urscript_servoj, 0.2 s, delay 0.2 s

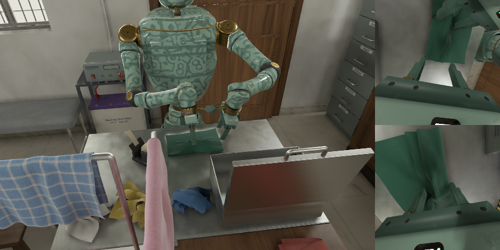R joints 52 0 -58 90 66 -120 9, 499 51 42, 31 11 -94, 95 5 32, 58. L joints 73 36 -65 87 123 -115 -1, 514 169 94, -15 -24 -96, -98 -6 17, 59. Torso joints 293. Base. Camera 1381 25 769, -81 0 -59, 3 100 -3
servoj([0.9115, -0.0022, -1.0079, 1.5713, 1.1443, -2.0976, 0.1611]) # right
rq_move(122) # right
servoj([1.2812, 0.6298, -1.1337, 1.5223, 2.1483, -2.0015, -0.0118]) # left
rq_move(117) # left
set_torso([0.293])
set_base([0.000, 0.000, 0.0000])

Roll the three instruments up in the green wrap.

servoj([1.0033, -0.0811, -0.9170, 1.3684, 1.3893, -2.2427, 0.1685]) # right
rq_move(103) # right
